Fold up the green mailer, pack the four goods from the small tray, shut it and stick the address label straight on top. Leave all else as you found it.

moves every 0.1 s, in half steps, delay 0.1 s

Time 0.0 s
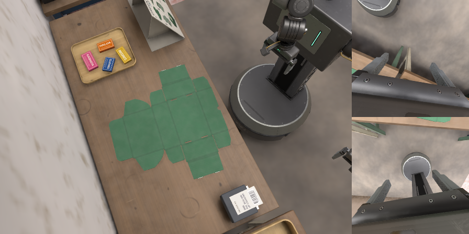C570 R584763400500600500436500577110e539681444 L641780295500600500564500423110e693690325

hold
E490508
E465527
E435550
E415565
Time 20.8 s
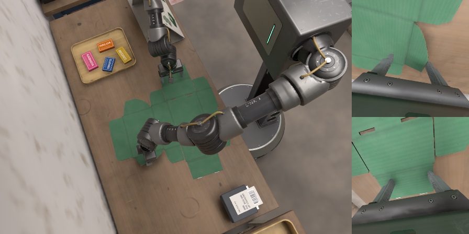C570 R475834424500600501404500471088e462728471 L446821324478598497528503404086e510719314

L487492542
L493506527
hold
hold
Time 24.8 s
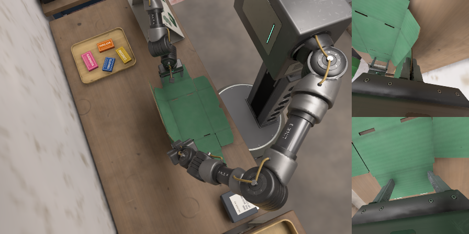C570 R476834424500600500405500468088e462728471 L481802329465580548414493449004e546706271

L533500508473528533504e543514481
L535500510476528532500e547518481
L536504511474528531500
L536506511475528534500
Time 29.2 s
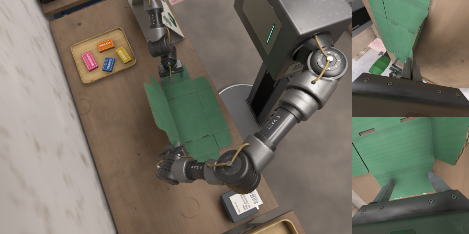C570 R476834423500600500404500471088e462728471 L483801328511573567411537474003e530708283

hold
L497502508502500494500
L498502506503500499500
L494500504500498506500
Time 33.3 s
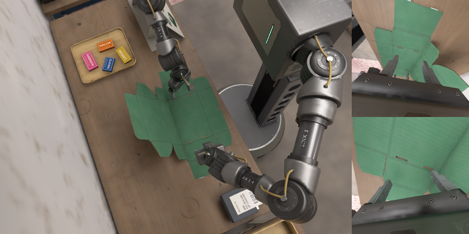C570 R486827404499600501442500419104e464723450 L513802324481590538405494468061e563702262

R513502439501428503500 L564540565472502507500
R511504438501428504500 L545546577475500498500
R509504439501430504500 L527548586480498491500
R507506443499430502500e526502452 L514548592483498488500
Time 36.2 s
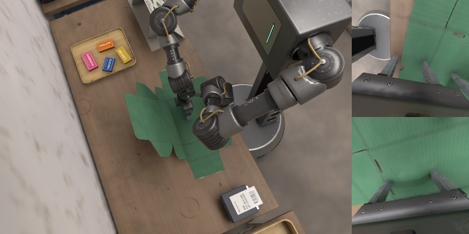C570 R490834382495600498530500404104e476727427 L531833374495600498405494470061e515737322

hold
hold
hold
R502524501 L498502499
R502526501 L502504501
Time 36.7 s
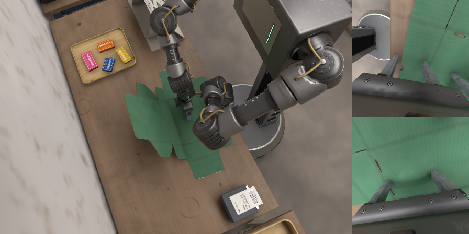C570 R490834382495600499530500404104e476727427 L531833374495600498405494470061e515737322

R502530501 L501506503
L500508500
L498508499
L497508497
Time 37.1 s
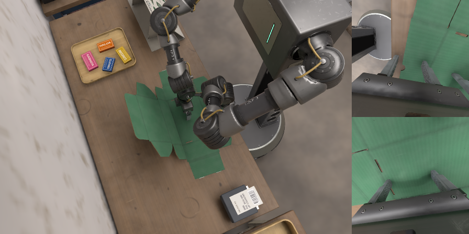C570 R490834382495600499530500404104e476727427 L531834374495600498405494470061e516738322

L496502499
hold
hold
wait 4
L491502497
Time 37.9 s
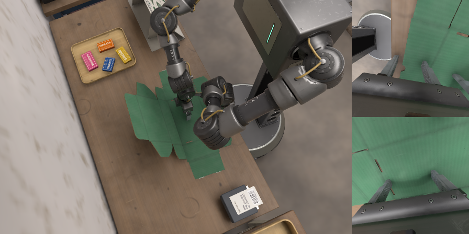C570 R490834382495600499530500404104e476727427 L531834374495600498405495470061e516738322

L485502495
L479502493
L480502491
R502532501
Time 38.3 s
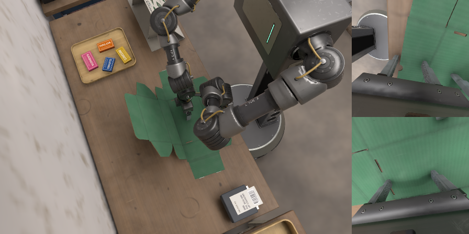C570 R490834382495600499530500404104e476727427 L529834374495600498405495470061e516738321

L491502497
L492502497500500500500
hold
hold
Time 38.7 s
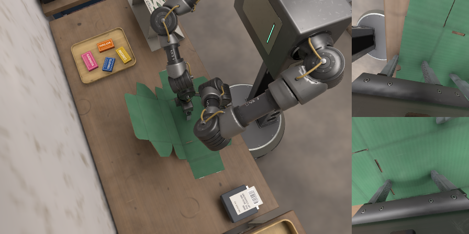C570 R490834382495600499530500404104e476727427 L529834373496600498405495470062e516737321

L489502496
L485502495
L485498495
L485490495501500503497
L485482495501500504500
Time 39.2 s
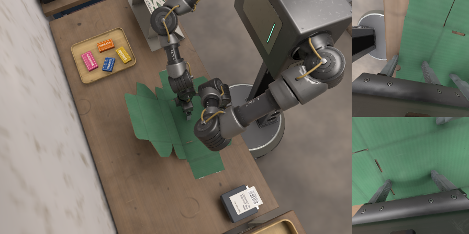C570 R490834382495600498530500404104e476727427 L528834373496600498405496470062e516737320

L481476493
L479474493498500506500
L475472491
L474472491498500506500
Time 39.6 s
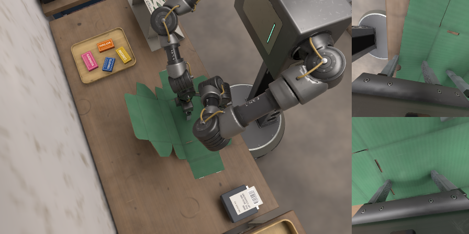C570 R490834382495600498530500404104e476727427 L528830373495600499405495471061e514734320

L475474491498498506500
R502532501 L494486498
L515504505
L521534507500500500500
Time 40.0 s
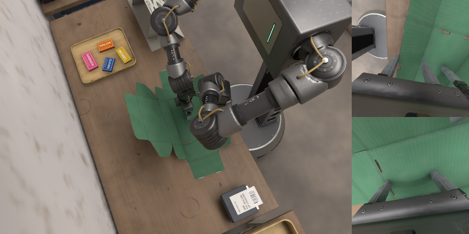C570 R490834382495600498529500404104e476727427 L527825373493600498405493470059e512731320

L512552502501500496500e519534500
L501542496
hold
hold
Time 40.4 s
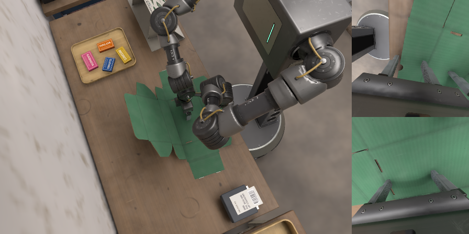C570 R490834382495600499529500404104e476727427 L530832373495600498405494470059e515736321

hold
hold
hold
L494502498
hold
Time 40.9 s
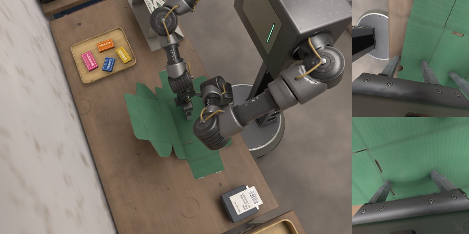C570 R490834382495600499529500404104e476727427 L530832374494600498405494470059e515736321

L494502498
hold
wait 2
L492504497
L487506493
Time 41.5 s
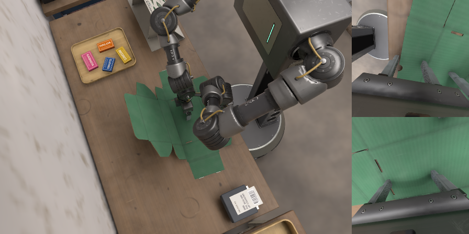C570 R490834382495600499529500404104e476727427 L529832374494600498405494470059e515736321

L484508492
L482506491500502500500
L482502491
L482494491
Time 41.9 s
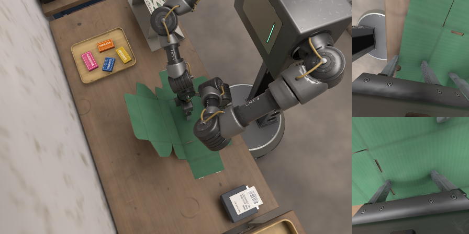C570 R490834382495600498529500404104e476727427 L528833373496600499405495471061e516736320

L482486491499498504500
R502534501 L480476491498498506500
L478468490
L475466491498500506500
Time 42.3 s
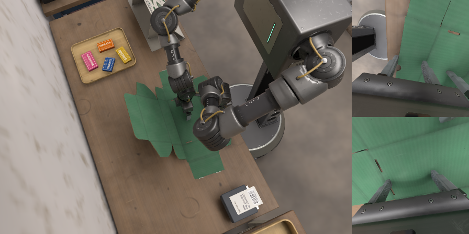C570 R490834382495600498529500404104e476727427 L528830373495600499405495470061e515734320

L474468491498500506500
L474470491497500508500
L478478490
L484490492
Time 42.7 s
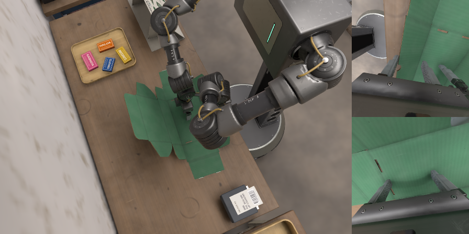C570 R490834382495600499529500404104e476727427 L525823372493600498405492470060e512729320

R502534501500498500500
hold
hold
L476490489499500504500
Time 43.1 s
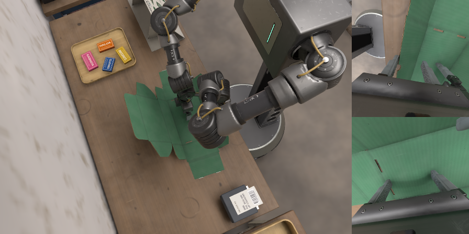C570 R490834382495600499529500404104e476727427 L524822372492600497405491470060e511728320

L461480484
L450478480500500506500
L449486478502500507478
L460496469510502508500
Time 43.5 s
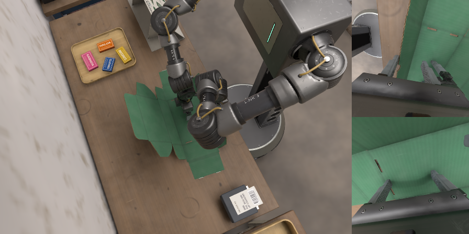C570 R490834381495600498529500404104e476727427 L520818370490599497405490471060e510724318

L473504461522504510500
L481510451528504510500
L476512447528504510500
L464514451523502508500e577500408
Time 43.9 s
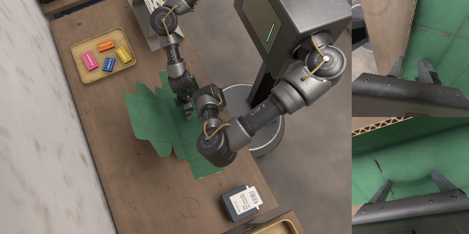C570 R490834381495600499529500404104e476727427 L515818364485598509405488471039e520724300

L449516459514502507500
L444526467507502505500
L447532475503500503500
R502532501 L465526484
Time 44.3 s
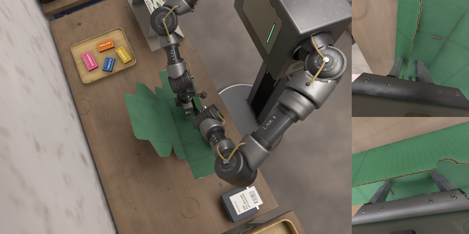C570 R490834381495600499529500404104e476727427 L507820357481596521405488471039e531724288

L482512491
hold
hold
hold
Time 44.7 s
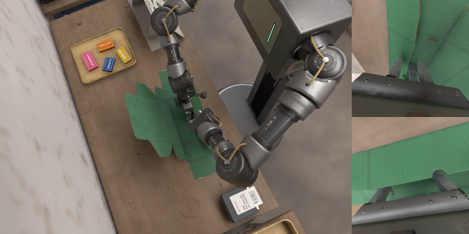C570 R490834381495600498529500404104e476727427 L504823356481596522405488471039e532725288

hold
hold
hold
hold
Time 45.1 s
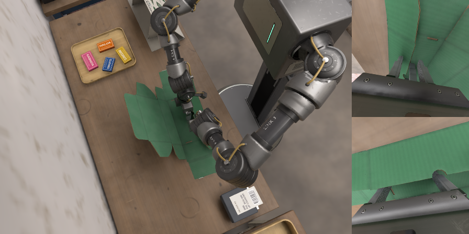C570 R490834381495600498529500404104e476727427 L504823356481596522405488471039e532725288

L494502494
L513484500496500501500
L532468505492500499500
L541464510492500499500
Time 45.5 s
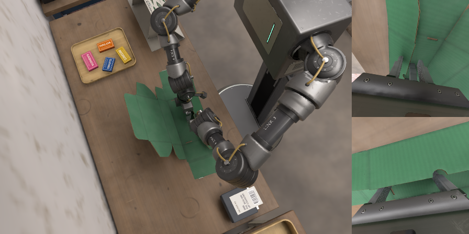C570 R490834381495600499529500404104e476727427 L505822356481596521405488471038e531725288

L540472508492498497500
L536478506492498497500
L539478503492500497462
L561468496500500494500e496478494
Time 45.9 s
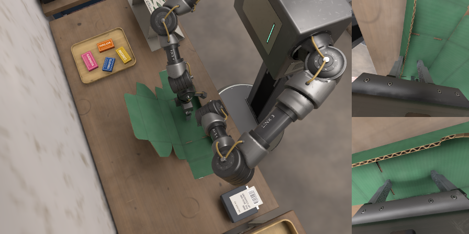C570 R490834381495600499529500404104e476727427 L514815358482597515405487471038e528722289

L581460482509500493500
L587474457518502496500
L583498438525502500500
L572518423532502505500
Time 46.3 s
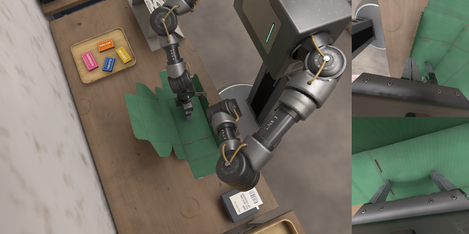C570 R490834381495600499529500404104e476727427 L528808355485597520405491471000e536719281

L559528423530502511500
L531550443510502519500
L506572466491500526500e584542498
L486586485477498528500
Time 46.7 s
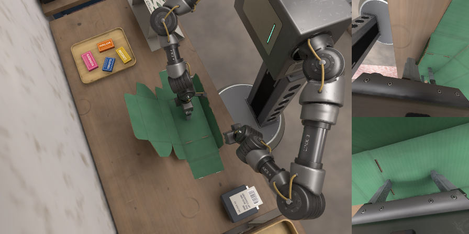C570 R490834381495600499529500404104e476727427 L541814342479591535405489471000e576722263

L483588488475496527500
L490560492483496517500
hold
hold
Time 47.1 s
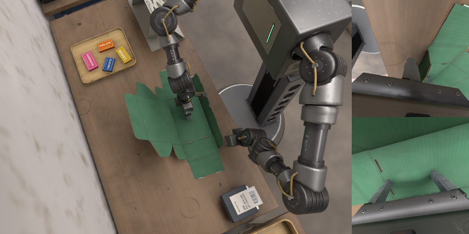C570 R490834381495600499529500404104e476727427 L539829340464590522409470472000e582735268

hold
hold
hold
L497504497
